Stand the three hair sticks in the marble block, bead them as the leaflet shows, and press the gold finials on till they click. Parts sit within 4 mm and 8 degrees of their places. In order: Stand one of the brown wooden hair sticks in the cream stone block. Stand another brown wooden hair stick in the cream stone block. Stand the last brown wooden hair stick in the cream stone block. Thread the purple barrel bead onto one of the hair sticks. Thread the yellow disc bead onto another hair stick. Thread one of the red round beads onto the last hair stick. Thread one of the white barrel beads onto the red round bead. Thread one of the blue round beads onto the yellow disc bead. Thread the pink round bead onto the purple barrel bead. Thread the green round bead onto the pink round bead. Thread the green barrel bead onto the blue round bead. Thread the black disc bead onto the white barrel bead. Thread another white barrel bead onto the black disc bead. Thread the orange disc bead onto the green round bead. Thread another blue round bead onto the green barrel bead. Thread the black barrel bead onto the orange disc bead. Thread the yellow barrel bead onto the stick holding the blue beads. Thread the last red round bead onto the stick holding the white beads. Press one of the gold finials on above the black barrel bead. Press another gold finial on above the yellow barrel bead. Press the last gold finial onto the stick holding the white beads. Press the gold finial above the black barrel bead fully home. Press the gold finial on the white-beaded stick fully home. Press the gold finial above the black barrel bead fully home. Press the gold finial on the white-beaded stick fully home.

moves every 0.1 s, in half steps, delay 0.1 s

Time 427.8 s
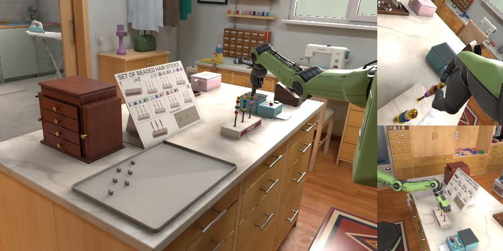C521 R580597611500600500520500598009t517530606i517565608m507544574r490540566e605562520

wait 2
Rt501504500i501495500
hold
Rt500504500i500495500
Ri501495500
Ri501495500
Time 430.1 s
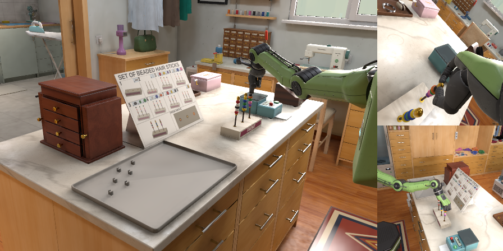C521 R577597610500600500517500598002t518534606i519557608m507545565r490542557e604562519

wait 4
R498504500
hold
hold
hold
Rt500502499i500498499
Rt500500501i500499500
Rt500498500i500502500
Rt500496501i500503500
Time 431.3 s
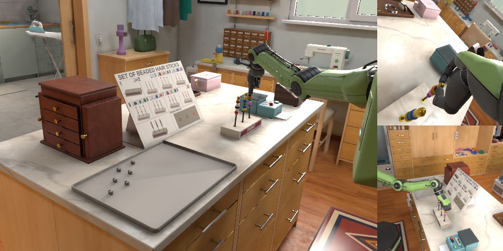C521 R576597610500600500517500599003t518533607i519558608m507545565r490542557e603562519

Rt500496501i500504500
Rt500497500i499506500m500499502r500499502
Rt500499499m500499505r500499505
Rm500500506r500498506
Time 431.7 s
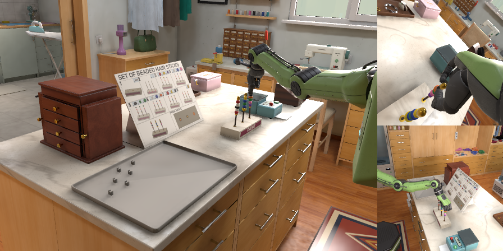C521 R576597610500600500517500599010t518529607i518564608m507544567r490541559e603562519

Rm500500506r500499505
R504502500m500500505r500499504
R506502500500502500500
hold
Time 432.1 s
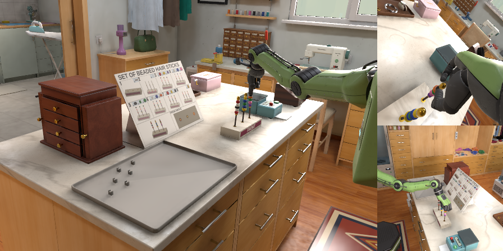C521 R577597610500600500518500598010t518529606i518565608m507544574r490540565e604562519

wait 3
Rt499504500i500496500
Rt499505500i500495500
Rt500504500i501495500
Rt500502500i500495500
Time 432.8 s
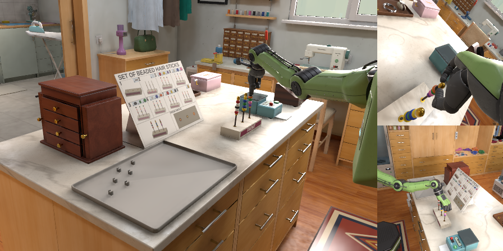C521 R577597610500600500518500598005t517533606i518561608m507544574r490540566e604562519

Rt500501500i500495500
Rt500499500i500499499
Rt501500499i501498498m500500499
Rt501502498i501497498m500500497r500500497
hold
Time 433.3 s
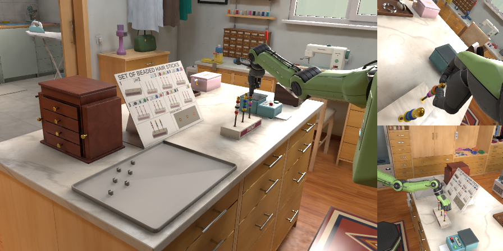C521 R577597610500600500518500598002t518533606i519558607m507544573r490540565e604562519

R504502500t500503499i500496499m500500497r500500497
R508502500500502500500m500500497r500500497
R510502500500504500500t500501500i500498500m500500497
R510502498500504500500m500500497r500501498
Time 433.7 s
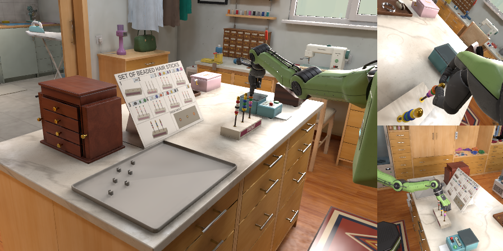C521 R578597610500600500519500598002t518534606i518557608m507544569r490540561e604562520

Rm500500499
hold
hold
R502504500
R504504500
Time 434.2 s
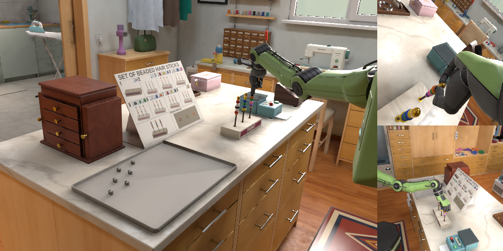C521 R579597610500600500520500598002t518534606i518557608m507544568r490541560e605562520

hold
R502504500
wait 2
R502502500500502500500
hold
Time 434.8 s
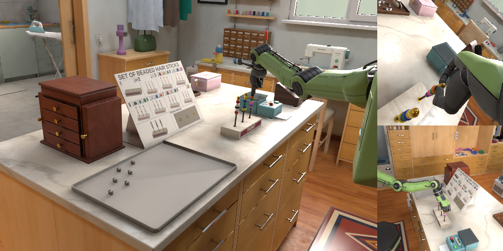C521 R579597611500600500521500598002t518534606i518557608m507544568r490541560e605562520

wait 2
Ri500499499
Rt500500499i500499500
Rt500498500i500501500
Rt500497501i500502500
Rt500498500
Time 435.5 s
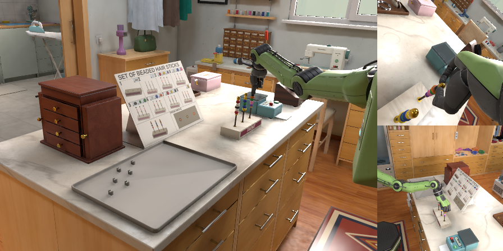C521 R579597611500600500521500598004t518532606i518559608m507544568r490541560e605562520

Rt500499500
R500502498t500502500i500502500m500500503r500500503
Rm500500504r500499504
Rt499498500i499505499m500500505r500499505
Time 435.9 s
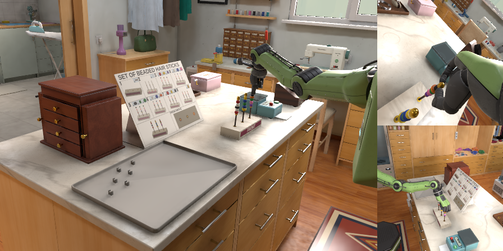C521 R579597611500600500521500598005t518532606i518561608m507544570r490541562e605562520

hold
Rt500497500m499500502
hold
Rm500500501r500500501
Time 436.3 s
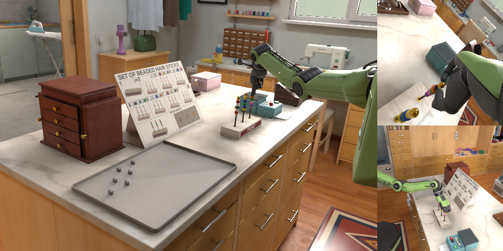C521 R579597611500600500521500598010t518530606i518565607m506544573r490540565e605562520

Rm500500501
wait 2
Ri500499500
R500498500
R500482500500498500500
R500462496500496500500
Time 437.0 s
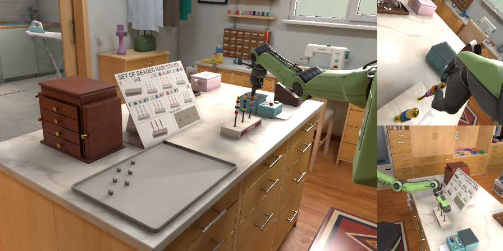C521 R579597611500600500521500598010t518529606i518565608m506544574r490540566e605562520

R500448484500488492500
R499446470498482484500
R499450458496478478500
R499456452496478476500
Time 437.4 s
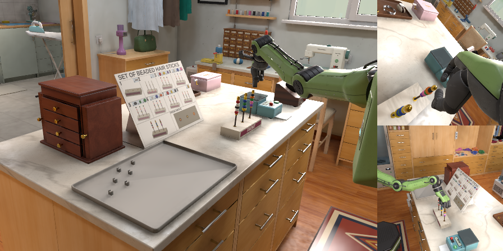C521 R579586607508600500512499599010t518529606i518565608m506544574r490540566e606562520

R501468458496482480500
R501478468498488486500
R502490482
R502500492498498498500
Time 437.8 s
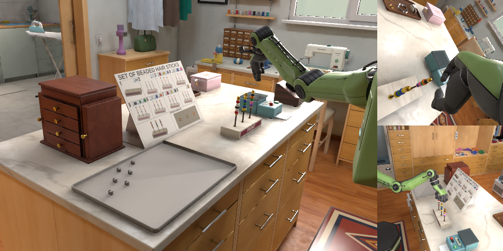C521 R580579599520598501500499600010t518529606i518565608m506544574r490540566e607565520

hold
hold
R486508488500506504500
R473514473502512508500
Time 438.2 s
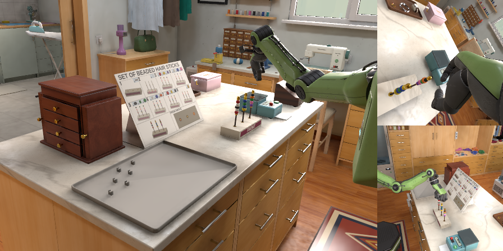C521 R580579599521598500500500600010t518529606i518565608m506544574r490540566e607565519

R455524455502518512500
R445530445502522516500
R443534441502524518500
R449534445502524520500
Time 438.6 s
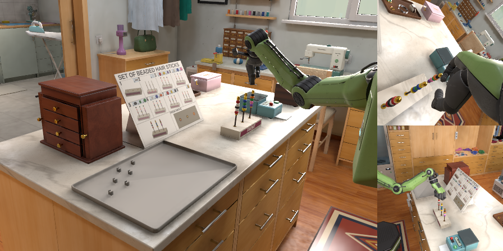C521 R569584589510599499514500599010t518529606i518565608m506544574r490540566e605573516

R463530459502518516500
R477526474502512510500
R488516488
R496508496500502502500
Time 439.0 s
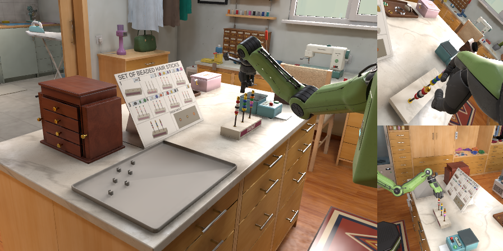C521 R562590582501600500525500597010t518529606i518565608m506544574r490540566e604578514

hold
hold
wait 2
R502500500
hold
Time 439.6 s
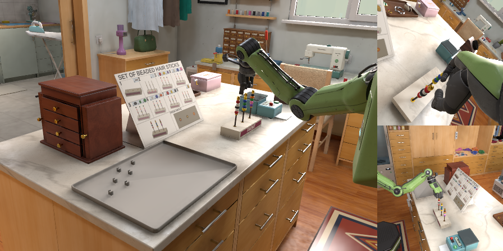C521 R562590582500600500526500597010t518529606i518565608m506544574r490540566e604578514

hold
hold
R492516502500496500500
R484530506500492500500
R486538504
